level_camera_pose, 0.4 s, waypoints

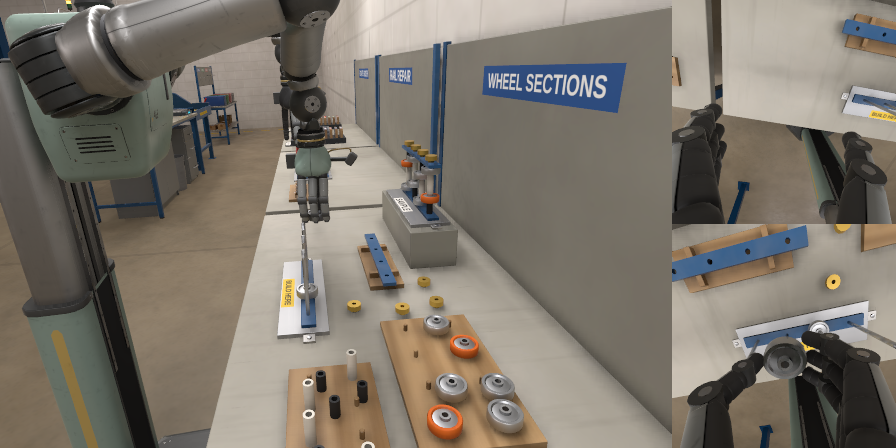R -57 298 896, 2 100 0, -6 0 -100, 45, tips 0 -31 145, 23 28 147, 0 31 147, -23 28 146. L -127 187 1244, 0 100 0, 18 0 -98, 126, tips 0 76 145, 23 -74 147, 0 -74 147, -23 -74 147. Base. Camera 488, -2 35 94, 100 5 0
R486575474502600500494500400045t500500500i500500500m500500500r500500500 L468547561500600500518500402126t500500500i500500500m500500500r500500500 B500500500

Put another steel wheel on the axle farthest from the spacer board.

R471569493500600500490500400030t500502500m500496499
